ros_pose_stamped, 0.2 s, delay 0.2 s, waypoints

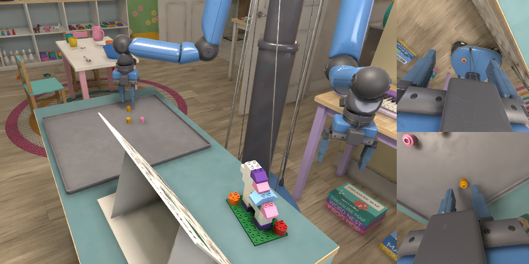R 231 -556 864, 0 0 -100, 32 -95 0, 31. L 491 227 935, 0 0 -100, 0 -100 0, 94. Base. Camera 1198 21 1394, -82 -23 -53, -29 96 4
right_pose: {position: {x: 0.2313, y: -0.5564, z: 0.8638}, orientation: {x: 0.986, y: 0.165, z: -0.002, w: 0.001}}
right_gripper: {position: 0.0314}
left_pose: {position: {x: 0.4907, y: 0.2274, z: 0.9354}, orientation: {x: -1.000, y: 0.000, z: 0.000, w: 0.000}}
left_gripper: {position: 0.0940}
base: {forward: 0.0000, left: 0.0000, turn_left: 0.000}

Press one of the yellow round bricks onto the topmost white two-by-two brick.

right_pose: {position: {x: 0.2317, y: -0.5574, z: 0.8463}, orientation: {x: 0.986, y: 0.168, z: 0.001, w: -0.002}}
left_pose: {position: {x: 0.4908, y: 0.2280, z: 0.9353}, orientation: {x: -1.000, y: 0.000, z: 0.000, w: 0.000}}
base: {forward: 0.0003, left: 0.0002, turn_left: 0.000}
